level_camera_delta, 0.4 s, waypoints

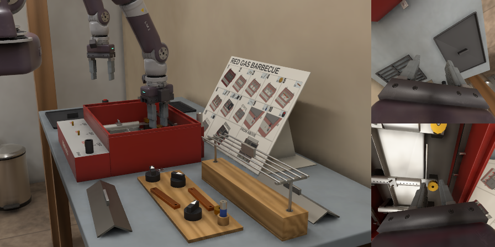R -92 362 1309, 1 100 0, 79 -1 62, 32. L -323 261 1627, 0 100 -1, -96 0 29, 64. Base. Camera 439, 0 27 96, 100 2 0

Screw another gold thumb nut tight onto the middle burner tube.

R500500500499392501500 L500500500 B500500500
